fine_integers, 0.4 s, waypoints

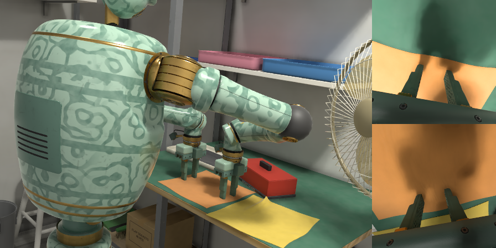R 433 -217 13, 0 1 -100, 97 -23 0, 39. L 473 -30 14, 0 -1 -100, 97 -23 0, 39. Base. Camera -666 -793 519, 80 56 -22, 59 -81 8
43261,-21723,1350,-24632,-19457,-77,3851,47307,-2968,1355,24553,19477,-127,3916,0,0,0

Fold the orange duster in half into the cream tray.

43294,-21743,1137,-24534,-19390,-89,3006,47385,-2911,1053,24573,19372,-85,2949,-40,10,-1
